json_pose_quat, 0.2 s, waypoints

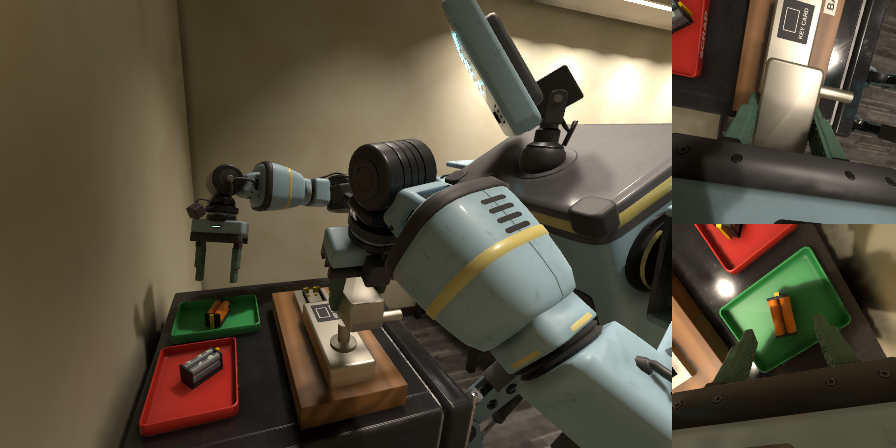R 725 -218 101, 11 33 -94, 95 -32 0, 64. L 511 67 180, 2 -38 -92, -100 -3 0, 49. Base. Camera 659 459 413, -27 -92 -28, -96 27 4
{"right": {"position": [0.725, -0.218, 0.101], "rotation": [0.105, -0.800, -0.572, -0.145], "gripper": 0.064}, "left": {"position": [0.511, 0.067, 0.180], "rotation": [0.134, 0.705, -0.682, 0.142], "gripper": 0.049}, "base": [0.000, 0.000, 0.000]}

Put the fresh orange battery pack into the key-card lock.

{"right": {"position": [0.723, -0.217, 0.084], "rotation": [0.101, -0.797, -0.578, -0.142], "gripper": 0.059}, "left": {"rotation": [0.131, 0.707, -0.681, 0.138], "gripper": 0.040}, "base": [-0.001, 0.000, 0.000]}
